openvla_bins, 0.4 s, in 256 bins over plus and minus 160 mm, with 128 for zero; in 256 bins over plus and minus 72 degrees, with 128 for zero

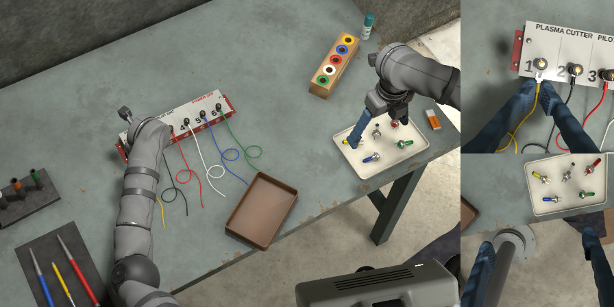R 344 -56 1614, 0 48 88, 89 -40 21, 124. L -223 6 1798, -16 19 97, 88 -42 23, 5. Camera 1624, 0 -48 -88

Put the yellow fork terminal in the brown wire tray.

128 128 128 128 128 128 255 135 120 92 124 131 136 0
